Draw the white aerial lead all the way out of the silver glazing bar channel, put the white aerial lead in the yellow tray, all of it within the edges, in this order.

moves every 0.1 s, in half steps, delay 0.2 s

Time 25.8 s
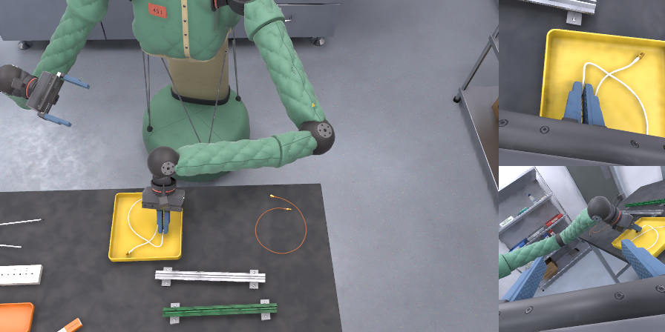C558 R388772467594507466465533412110e308866559 L448825394495583445400501510004e562811474

hold
hold
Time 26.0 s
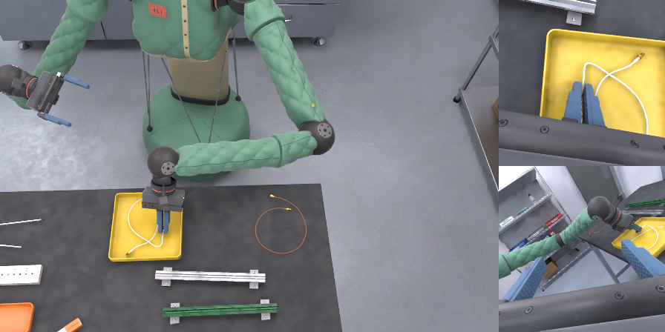C558 R388772467594507466465533412110e308866559 L448825394495583445400501510004e562811474

hold
hold
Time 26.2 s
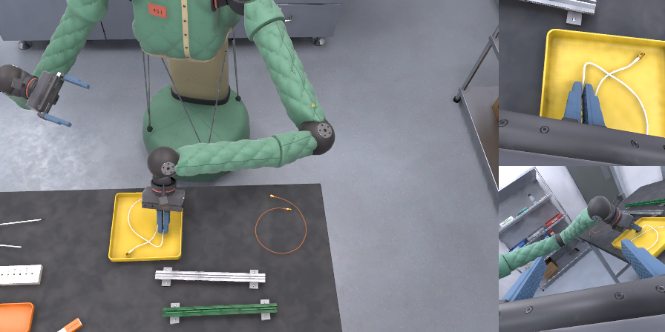C558 R388772467594507466465533412110e308866559 L448825394495583445400501510004e562811474

L501498502498500501520
hold
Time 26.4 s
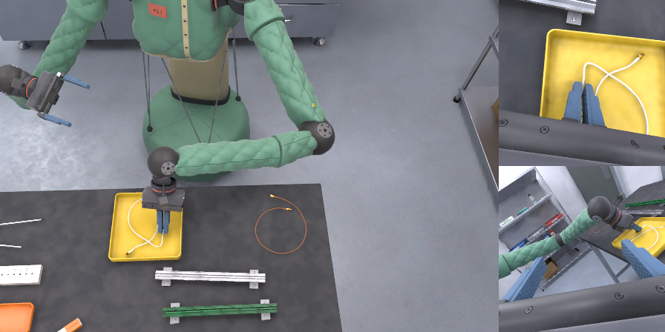C558 R388772467594507466465533412110e308866559 L448825394495583445400501510004e562811474

hold
hold
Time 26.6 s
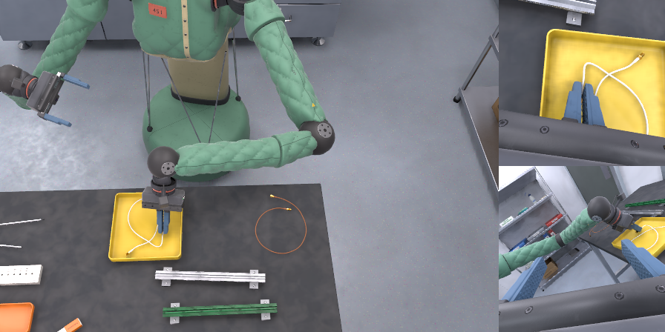C558 R388772467594507466465533412110e308866559 L448825394495583444400501510013e562811474

L501492502
L501476504
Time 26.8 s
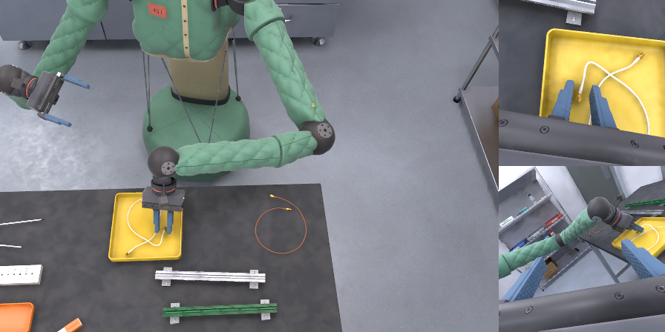C558 R388772467594507466465533412110e308866559 L448825394495583444401500510024e562811474

L502456506
L502436510
